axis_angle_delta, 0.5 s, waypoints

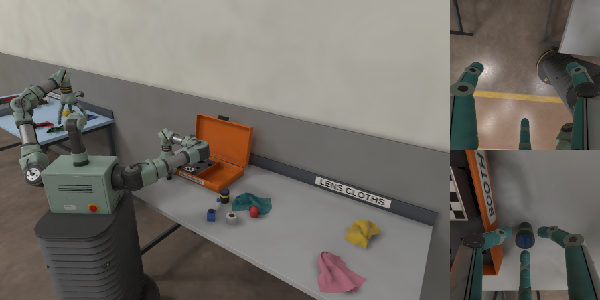R 447 -291 50, 0 0 -100, -41 91 0, 50, tips 0 -33 147, 28 16 146, -28 16 146. L 493 251 375, 0 0 -100, 0 -100 0, 142, tips 0 82 147, 71 -41 147, -71 -41 147. Base. Camera -1145 -650 966, 90 1 -43, 1 -100 1

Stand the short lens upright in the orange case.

right position: 0.0 0.0 -1.0; rotation: -0.24 -0.97 0.07 0.1; gripper: 4.2; thumb: 0.0 0.5 -0.1; index: -0.3 -0.2 0.0; middle: 0.4 -0.2 0.0
left position: 0.0 0.0 0.0; rotation: -0.98 0.21 0.01 0.2
base: 0.0 0.0 0.0
